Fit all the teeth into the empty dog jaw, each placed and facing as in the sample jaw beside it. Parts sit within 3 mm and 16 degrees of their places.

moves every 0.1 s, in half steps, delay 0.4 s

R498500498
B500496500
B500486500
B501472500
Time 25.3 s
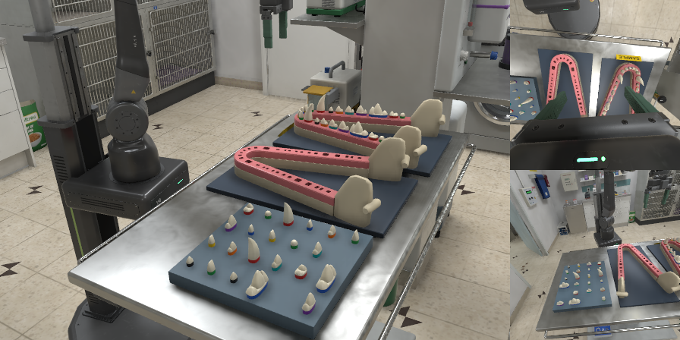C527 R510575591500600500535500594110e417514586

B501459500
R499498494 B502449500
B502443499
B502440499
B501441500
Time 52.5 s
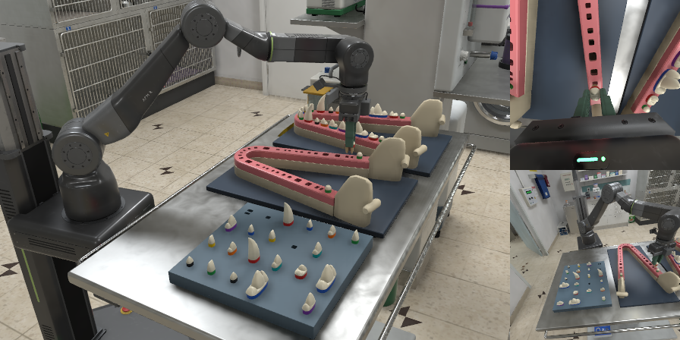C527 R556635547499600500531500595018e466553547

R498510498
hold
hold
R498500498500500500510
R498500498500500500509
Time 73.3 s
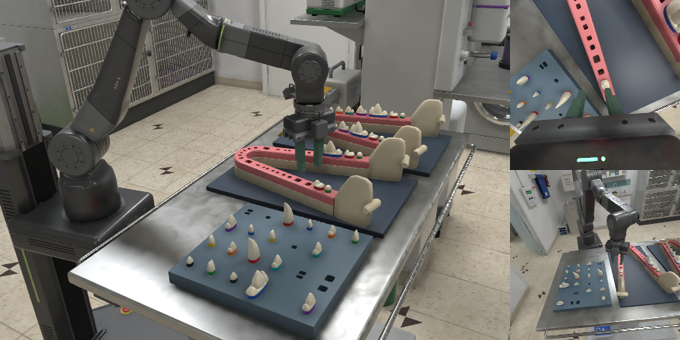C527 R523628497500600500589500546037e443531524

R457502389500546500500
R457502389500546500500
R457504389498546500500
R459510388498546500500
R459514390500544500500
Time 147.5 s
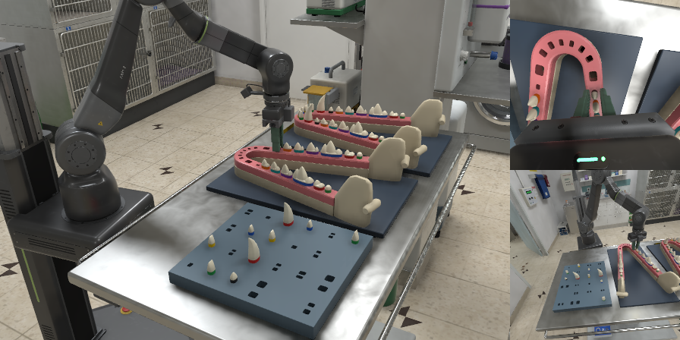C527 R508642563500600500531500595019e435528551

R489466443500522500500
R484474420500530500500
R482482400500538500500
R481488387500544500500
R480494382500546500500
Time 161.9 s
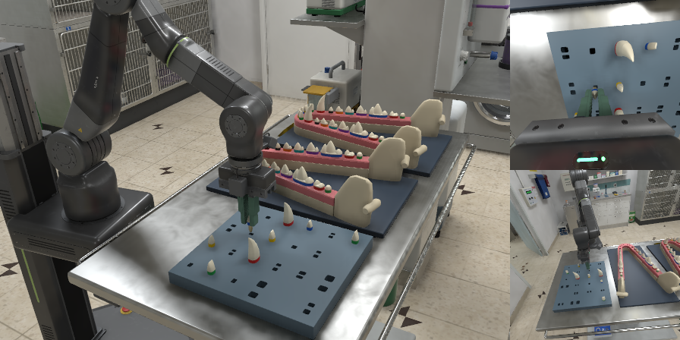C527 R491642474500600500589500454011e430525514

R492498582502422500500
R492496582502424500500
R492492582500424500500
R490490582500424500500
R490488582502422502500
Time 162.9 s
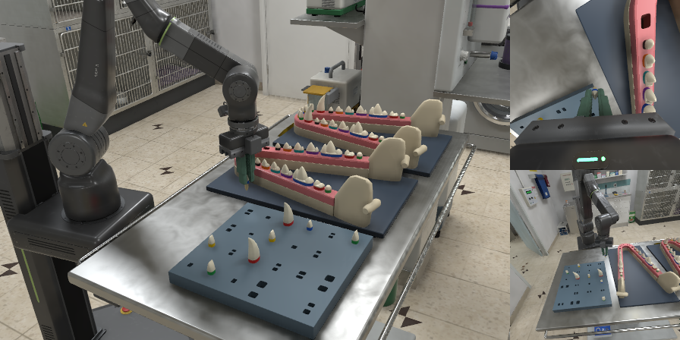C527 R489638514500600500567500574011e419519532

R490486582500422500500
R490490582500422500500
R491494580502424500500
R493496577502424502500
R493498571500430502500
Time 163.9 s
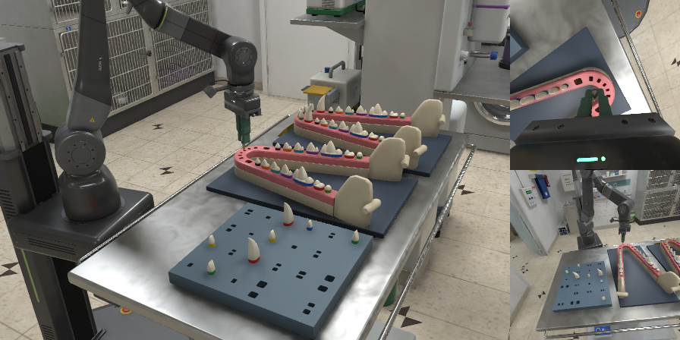C527 R486632558500600499436500577011e413518545

hold
R500500498
R500502498
R500514498
R500526498
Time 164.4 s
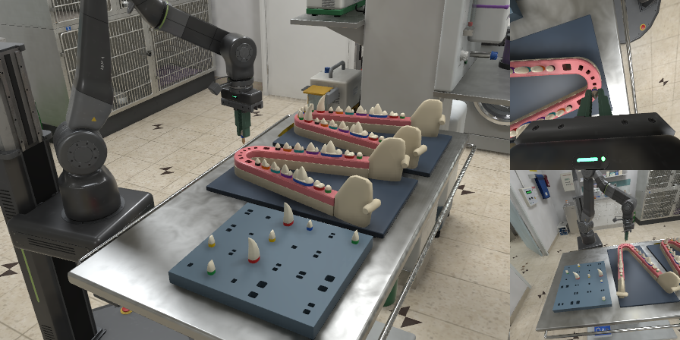C527 R485631563500600500424500565011e413518545

R500530500
R498526498
R498524498
R498522498
R500516500
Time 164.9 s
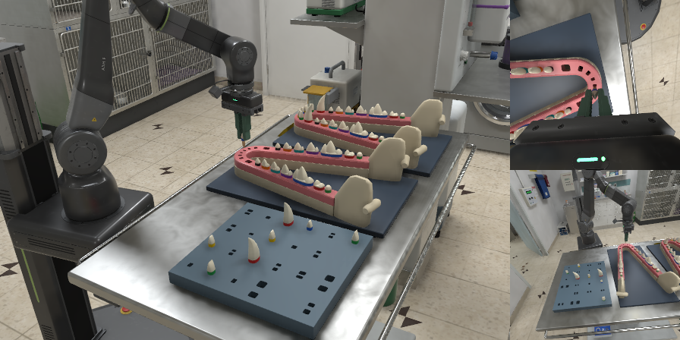C527 R485635563500600500424500565011e416519547

R500510498
R498504498
hold
hold
R498500498500500500510
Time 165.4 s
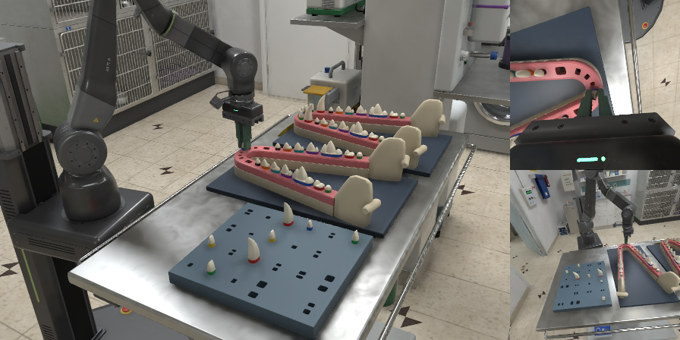C527 R485641563500600500424500565011e419520548

R498500498500500500508
hold
hold
hold
hold
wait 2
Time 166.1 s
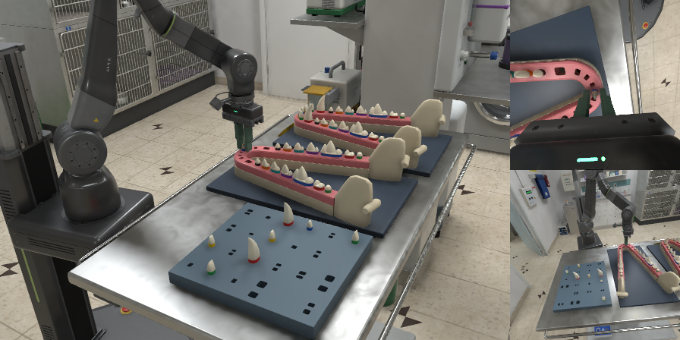C527 R485642563500600500424500565019e419520548

hold
R500500498
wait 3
R500482498
R499464496
R503458485
R510460471500498500506
R523468448500496500500
R534478423500496500500
R544484402500494500500
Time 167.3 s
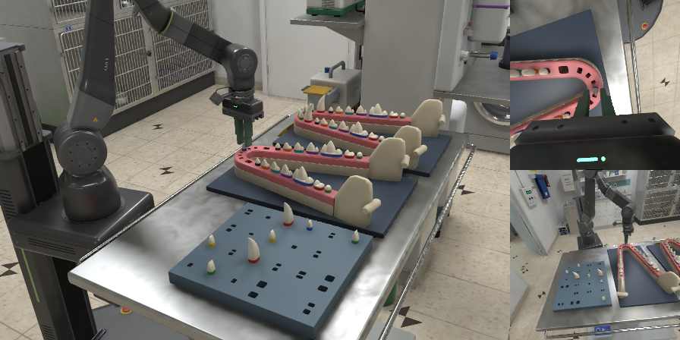C527 R486636562500600500424500565019e416519546

R549490391500494500500
R550492386500494500500
R550496386500492498500
R550498386498492498500
R550500386498494500500
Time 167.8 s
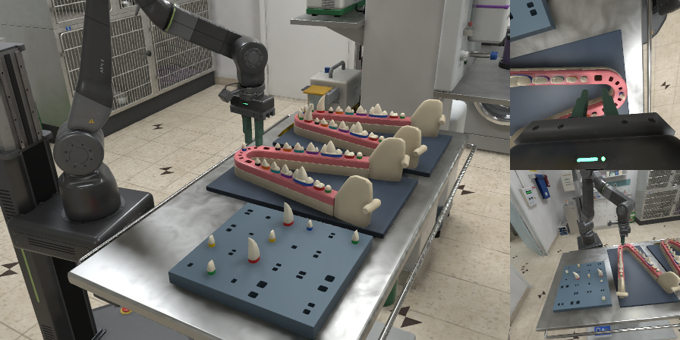C527 R495630540500600500421499561025e419519539

R550502386498494500500
R550504386500494498500
R550510386500494498500
R547516389498492500500
R543524400498494498500
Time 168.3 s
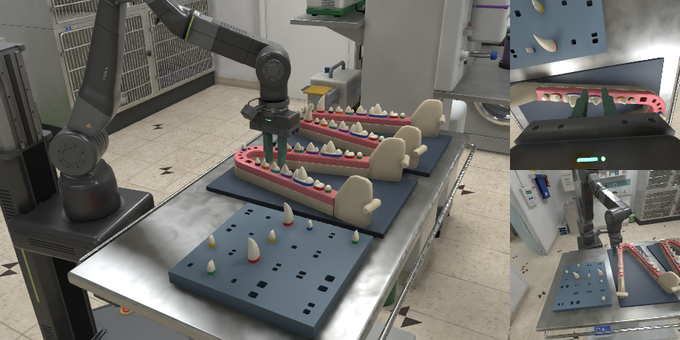C527 R509630509499600500417499556025e432524529

R537530416500496498500
R526538441500496498500
R516540464
R507524484
hold
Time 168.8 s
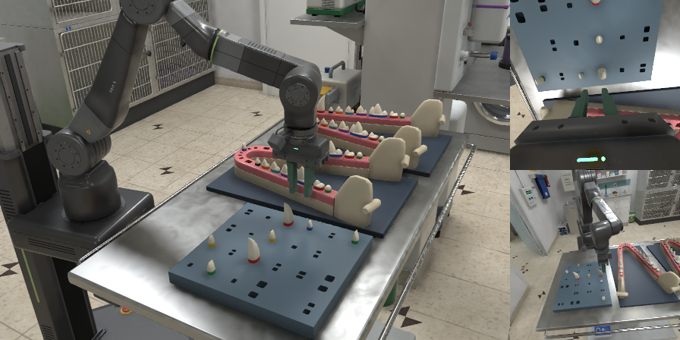C527 R521635480500600501414500551025e447535515

hold
hold
R498500500
R498512500
R498530502
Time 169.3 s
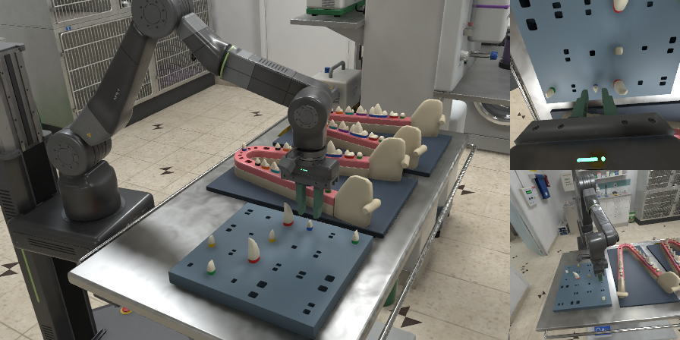C527 R523641475500600500413500550025e451538512

R498540502
R498536502
R496522501500500500475
R498510500
hold
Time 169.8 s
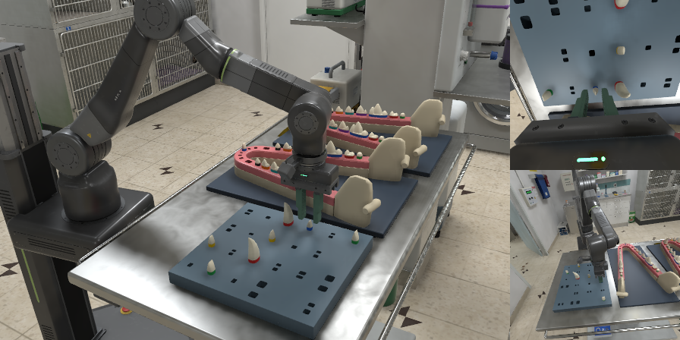C527 R524647475500600500413500550025e453540512

hold
hold
hold
hold
hold
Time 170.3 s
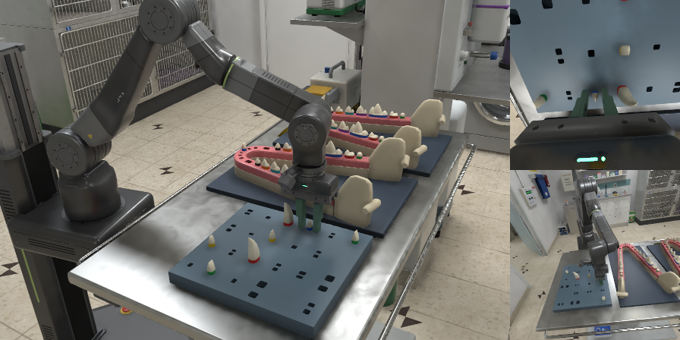C527 R524650475500600500413500550011e454541512

hold
hold
R498498502
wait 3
R498474500
R497452503
R492442512500498500500
R485446526
R472448549500498500500
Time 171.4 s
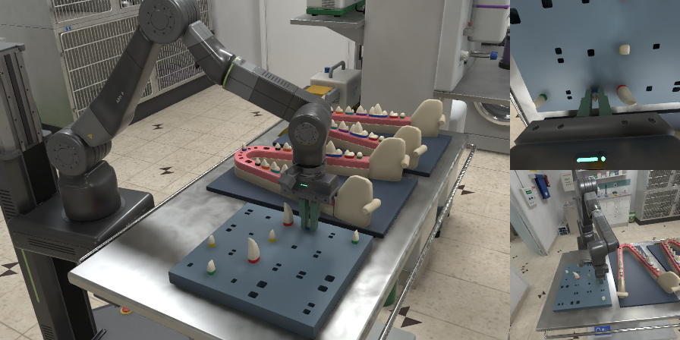C527 R524648476500600500413500550011e453541512

R461452572500496500500
R451460593500494500500
R447470602500494502500
R444476607500494502500
R444480607500494500500
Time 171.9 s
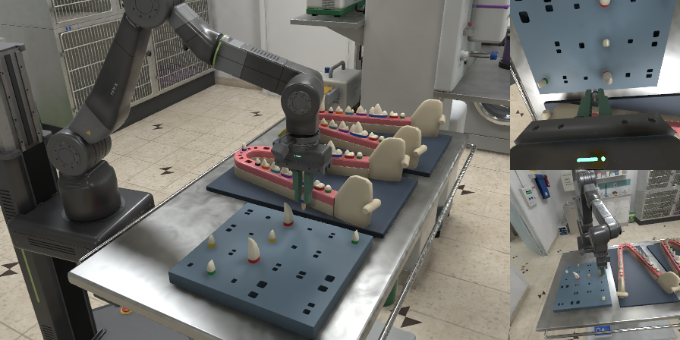C527 R518634486500600500412500548011e443531519

R442484607500494500500
R442488607502492500500
R443494605502492502500
R443498605502494502500
R444506607500494500500
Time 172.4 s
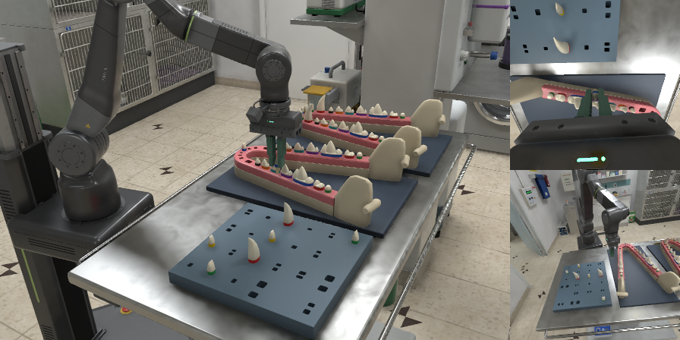C527 R504628515500600499410501543011e426522532

R445510604500494500500
R450514595502494500500
R457516581
R469514556502496502500
R483510533
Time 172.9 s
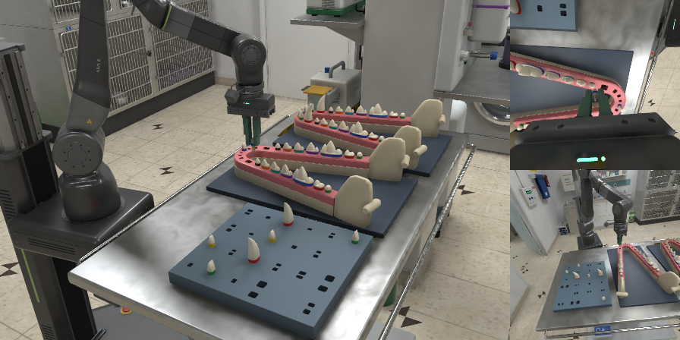C527 R490628545500600499407501537011e413518540

R493506514
R497502505
hold
hold
hold
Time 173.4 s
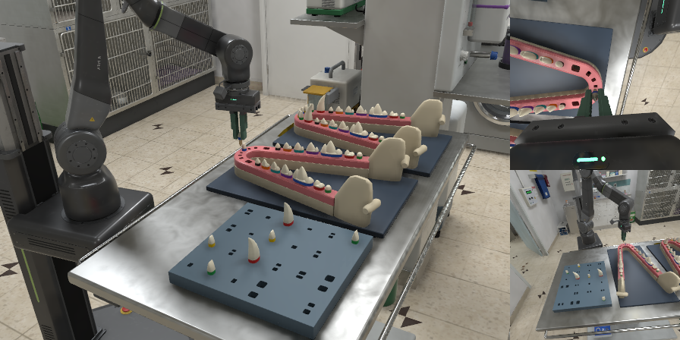C527 R483632559500600500406500534011e411517543

hold
hold
R499500496
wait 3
R500514500
R500528500
R498530500
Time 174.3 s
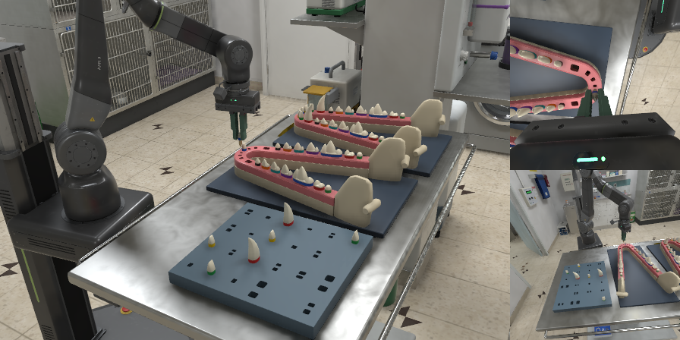C527 R483632559500600500406500534011e411517543

R498526498
R498524498
R500522498
R500516498
R500510498
hold
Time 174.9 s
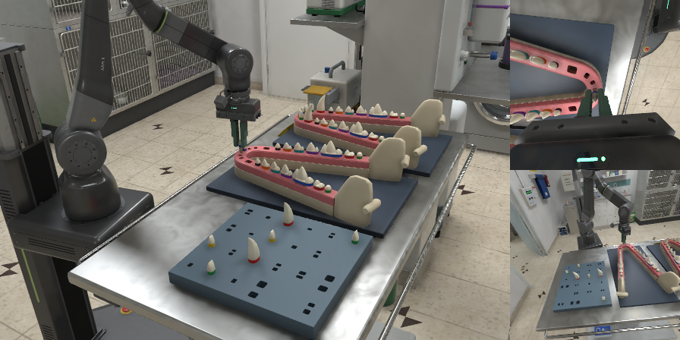C527 R483639559500600500406500534011e415519546

hold
R498502498500500500510
R498502498500500500508
hold
hold
hold
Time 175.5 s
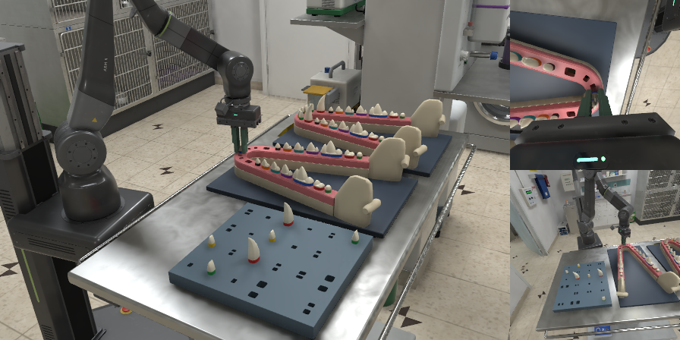C527 R483642559500600500406500534011e417519546

hold
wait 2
R500482500
R500468498500502500500
R500464490500508500500
R502466479500518500507
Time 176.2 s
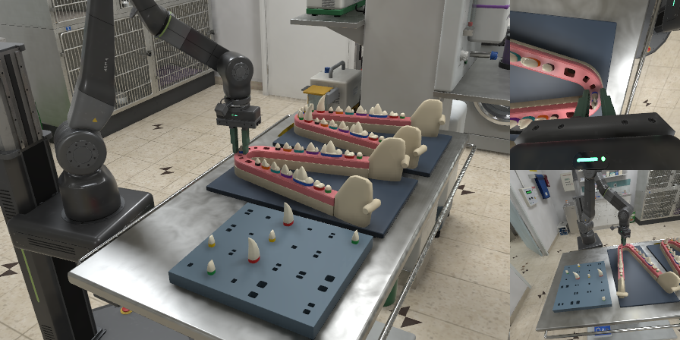C527 R483642559500600500406500534019e417520546

R506474464500536500500
R511484448500554500500
R516494435500566500500
R516500427500574500500
R516508423498578500500
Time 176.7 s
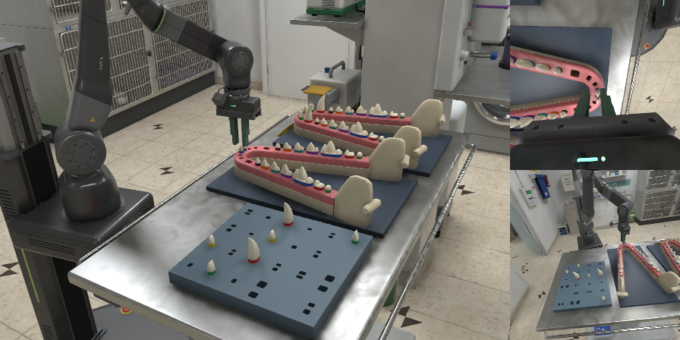C527 R484634555500600500412500548019e412518543

R517512420498578500500
R518516422500578500500
R516518425500578498500
R518516424498578498500
R518512422498580500500
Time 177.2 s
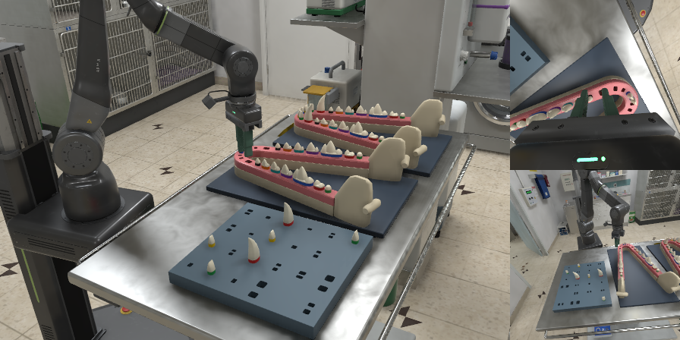C527 R488635535500600500464500593026e416518537

R516510423500580500500
R516506423500578500500
R516500425500578500500
R516496425498578500500
R516494425498578498500
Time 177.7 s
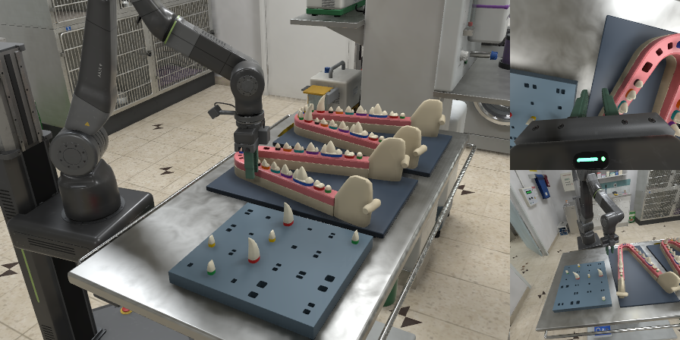C527 R493639514500600500538500593026e424521531

R518492424500578498500
R516492425500578500500
R516492423500578500500
R516494423498578500500
R516500425498578500500
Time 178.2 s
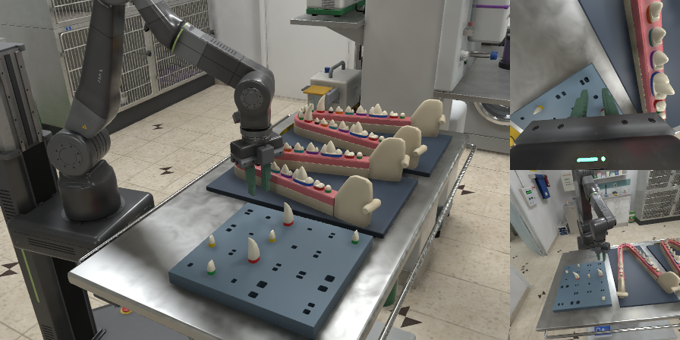C527 R497638493500600500591500542026e430524522

R514508433500570500500
R512514444500560498500
R508516461498542498500
R505514476498526500500
R502506489500512500500
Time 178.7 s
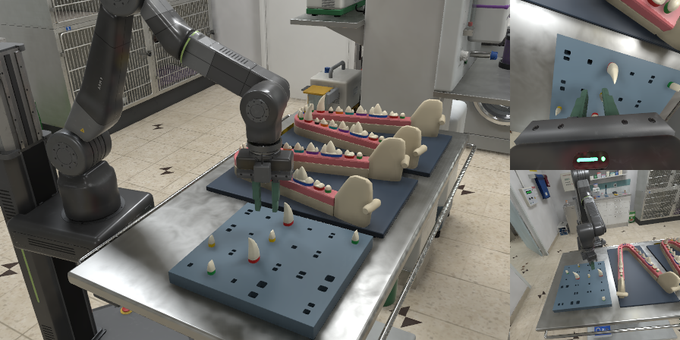C527 R502638472500600501596501471026e436528512

hold
hold
hold
hold
hold
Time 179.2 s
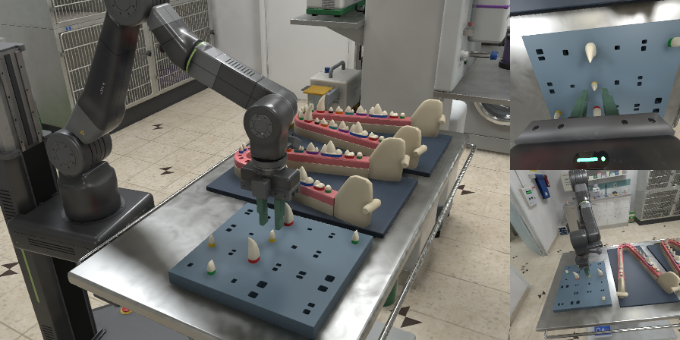C527 R503641465500600501587500450026e439531509

R498500502
hold
R498498502
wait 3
R498520500
R498540500
R498542500
R498528500500500500474
R496516501
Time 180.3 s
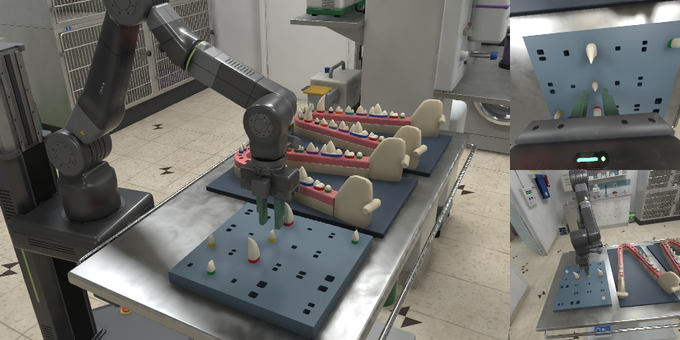C527 R503641466500600500587500450026e440532509

R498506500
hold
hold
hold
hold
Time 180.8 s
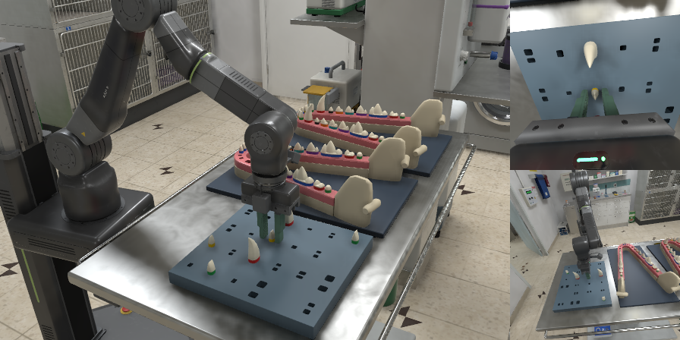C527 R503650466500600501587501450026e443534507

hold
R498476502
R498454502
R496450511500492498500
R493460524500482500500
R490468547500466500500
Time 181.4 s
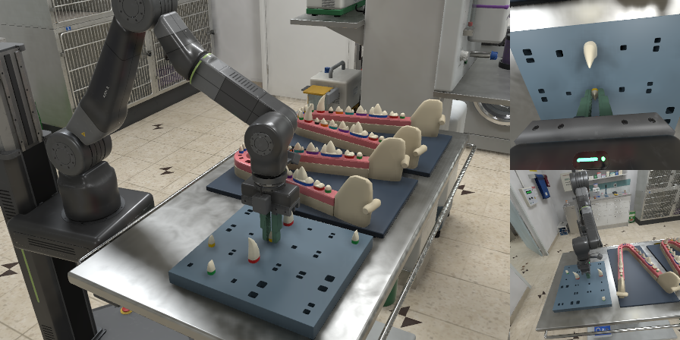C527 R503648466500600501587501450012e442533508

R489474570500450500500
R485478587500438500500
R483480596500430500500
R481480600500426500500
R482482602500424500500
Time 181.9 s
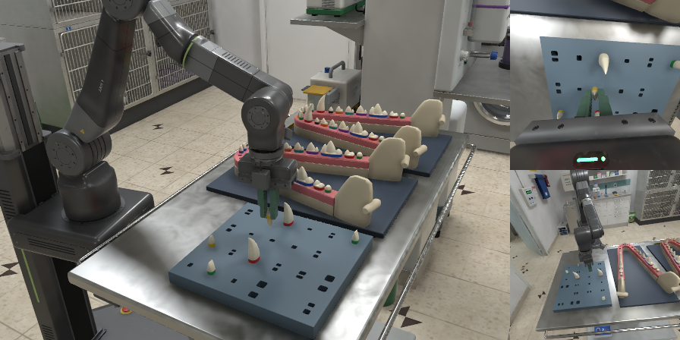C527 R502638476500600500596500474012e435527514

R481482600502424502500
R481480600502426502500
R481480600500426500500
R481480600500426500500
R483482600502426500500
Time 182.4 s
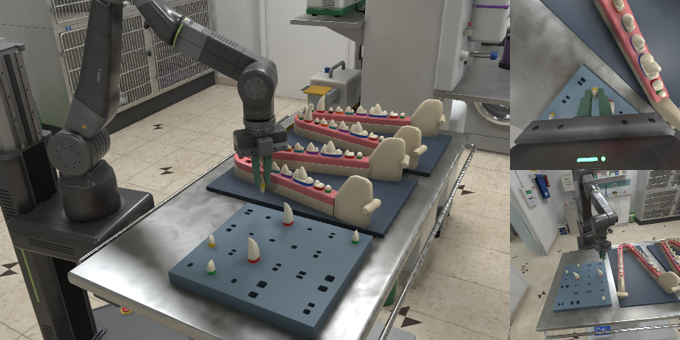C527 R498633503500600500591500542012e425522527

R483486600502426500500
R481492600502426500500
R481498599500426502500
R483504598500426502500
R483510598502426500500
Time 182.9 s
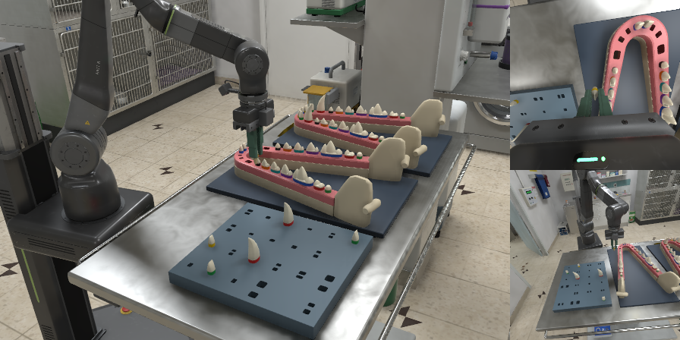C527 R494628531500600500541500591012e417518536

R485512589502434500500
R486512575502444500500
R489510552502460500500
R492506530500476500500
R497502513500488500500
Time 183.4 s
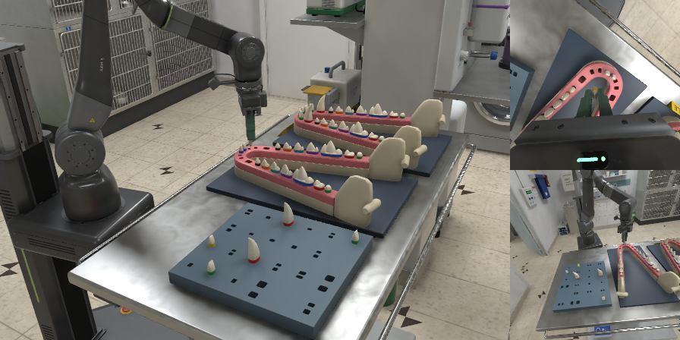C527 R490630558500600499473501596012e415519544

hold
hold
hold
hold
R499500496
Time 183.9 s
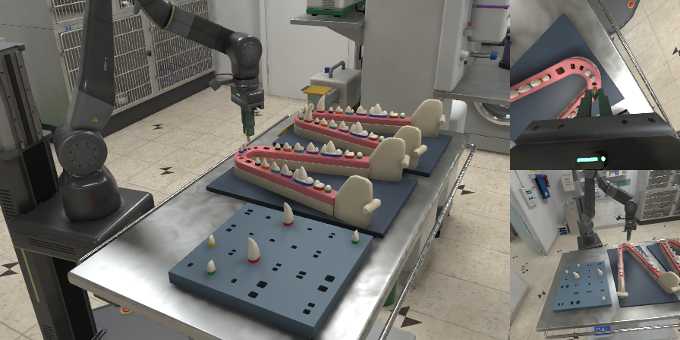C527 R489632566500600500453500588012e416519547

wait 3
R499512496
R499526496
R498532498
R498528500
R498524498
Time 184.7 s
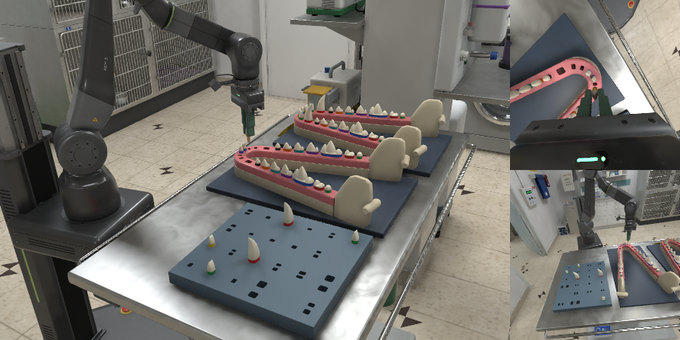C527 R489632566500600500453500588012e416519548

R498520498
R498514498
R498510498
hold
hold
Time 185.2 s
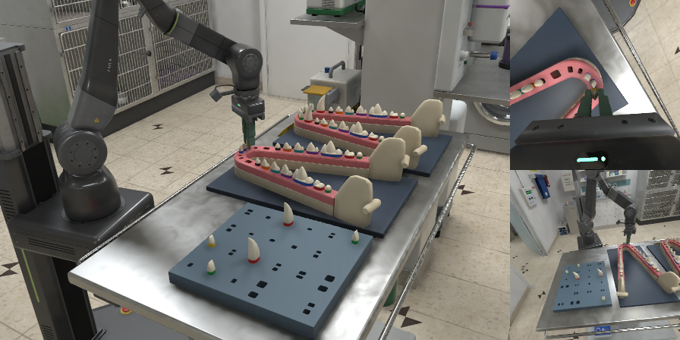C527 R489640566500600500453500588012e420521550

R498502498500500500510
R498502498500500500508
hold
hold
R500500498
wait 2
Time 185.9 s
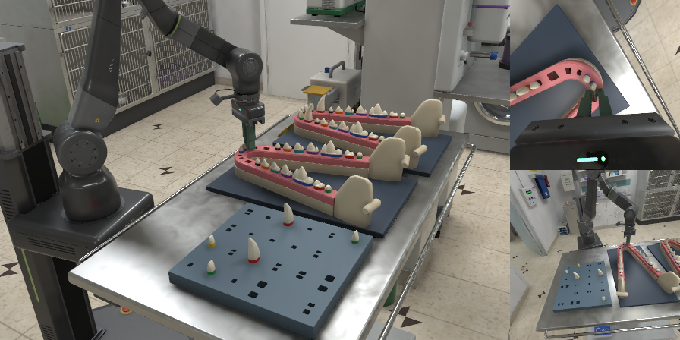C527 R489642566500600500453500588017e421522550

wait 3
R498478498
R497458497
R497454486
R495464470500496500506
R490478445500490500500
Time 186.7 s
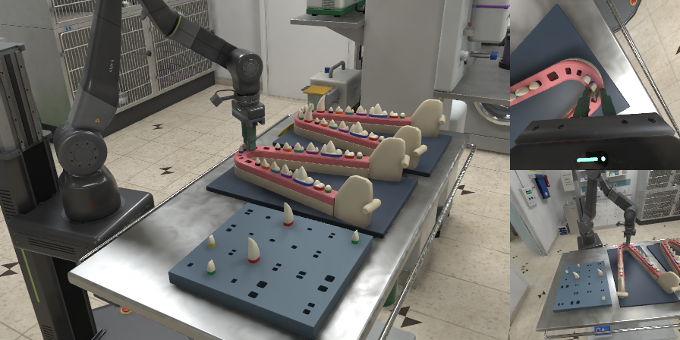C527 R489642566500600500453500588020e420521550

R486494419500488500500
R484506399500486500500
R483516387500482500500
R482520381500480500500
R482524381500482500500
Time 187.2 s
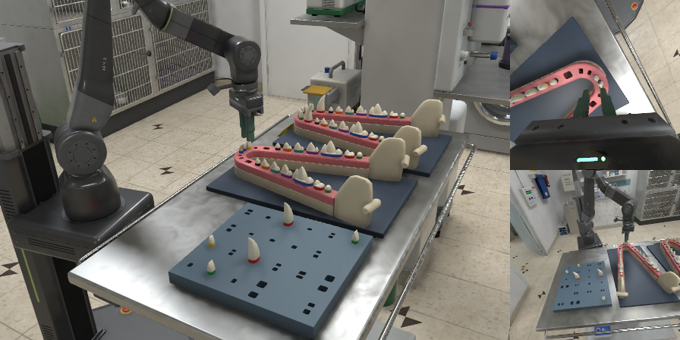C527 R487633557500600500449500586020e414518543

R480524382498482500500
R480524382498482500500
R482520381498482500500
R482518381498482500500
R482512381498480498500
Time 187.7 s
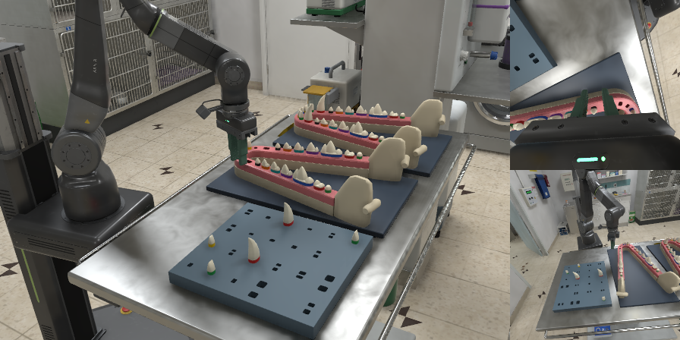C527 R482638526500600501435499576026e414517533

R482506381498480498500
R482502381498482500500
R484498383498482500500
R484496393498484500500
R486492409498486500500
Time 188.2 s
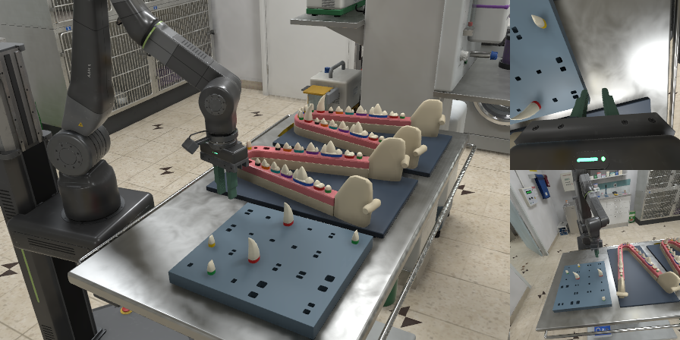C527 R476642494500600501423500564026e418519522

R490492437498490500500
R494494462498494500500
R497496484
hold
hold
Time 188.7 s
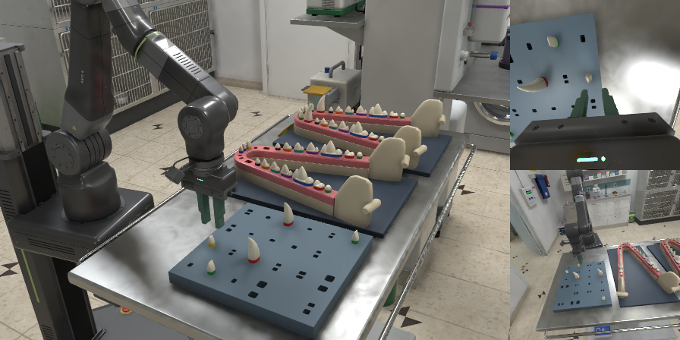C527 R472642466500600501414500551026e420521511

hold
hold
hold
R499500504
hold
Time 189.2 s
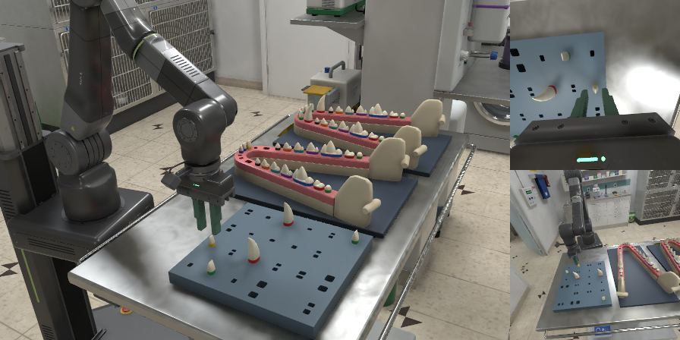C527 R471641462500600500413500550026e420522510

R498498502
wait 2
R498520502
R498540502
R500542502
R498530500500500500474
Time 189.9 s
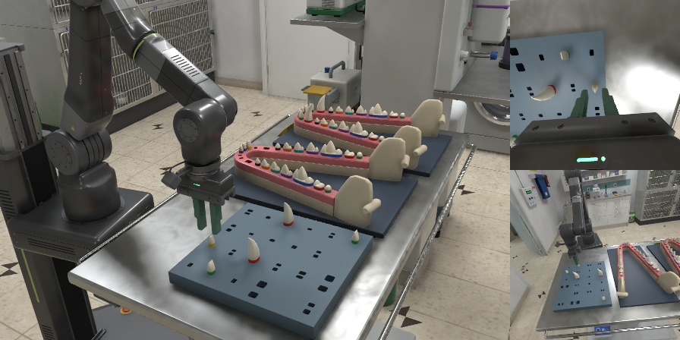C527 R471641463500600500413500550026e420522510

R498516500
R498506500
hold
hold
hold
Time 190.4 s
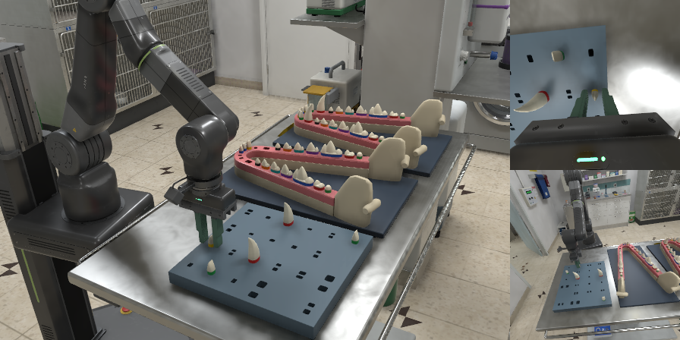C527 R471650463499600500413500550026e426524508

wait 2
R498476502
R499454504
R499454515500498498500
R502468528500494500500
R504478556500490500500
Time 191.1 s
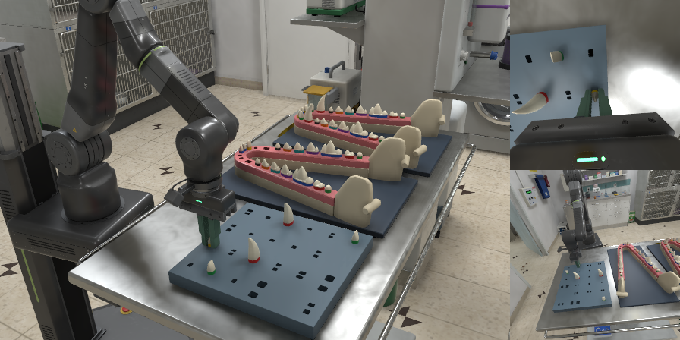C527 R471648463500600500413500550012e425524508

R508484582500486500500
R509488603500484500500
R509490615502480500500
R511492621502480500500
R511490621502480500500
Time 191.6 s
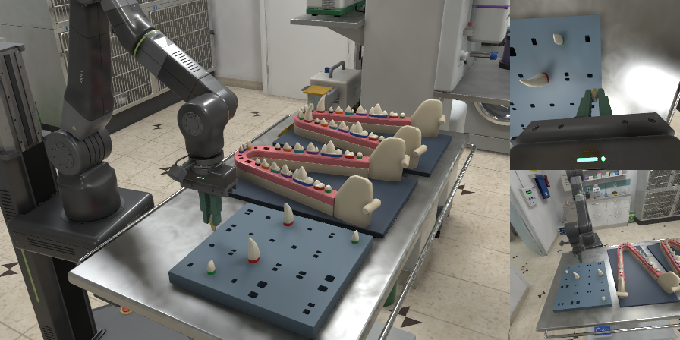C527 R473640475500600499410500543012e418520516

R511488621502480500500
R511488621502480500500
R512486620502480500500
R512484620502478500500
R511482621502478500500
